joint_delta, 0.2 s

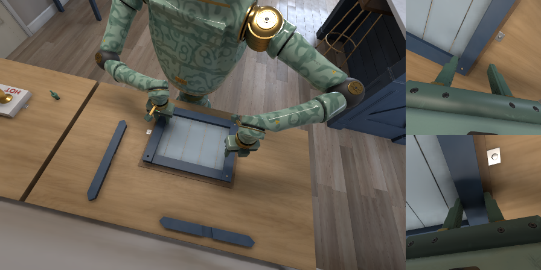R joints 44 15 -77 110 87 -127 114, 300 -11 38, 2 0 -100, 26 -97 1, 39. L joints 66 79 -82 127 101 -92 -71, 328 349 126, 1 0 -100, -54 84 -1, 56. Torso joints 412. Base. Camera 654 299 794, -45 -13 -89, -46 88 10

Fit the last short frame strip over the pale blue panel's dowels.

R495500500496490507488485 L499500500500499501500500 B500500500
